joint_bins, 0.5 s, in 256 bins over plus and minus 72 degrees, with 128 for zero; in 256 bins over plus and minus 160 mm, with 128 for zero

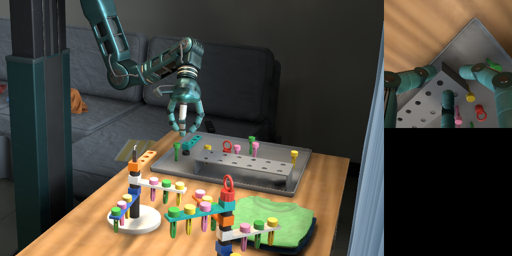R joints 9 17 106 -38 -103 -127, 461 -125 159, -1 0 -100, -22 98 0, 37, tips 0 -27 152, 23 13 152, -23 13 153. Torso joints 699. Base. Camera 965 -1640 702, -28 90 -32, 95 31 5

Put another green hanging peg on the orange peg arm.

102 109 139 122 123 147 63 128 128 128 128 128 128 128 128 128 128 128 128 128
